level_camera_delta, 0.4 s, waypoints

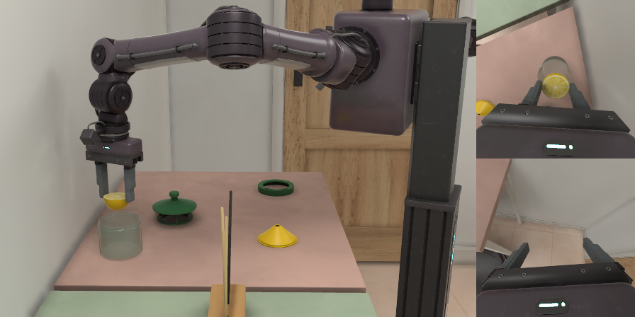R 263 304 1982, -65 73 19, -9 -32 94, 110. L -255 423 1167, 0 100 0, -91 0 42, 55. Base. Camera 1406, 0 28 96, 100 0 0

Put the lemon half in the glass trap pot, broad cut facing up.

R500500500500500500500 L501512500500500500498 B500500500
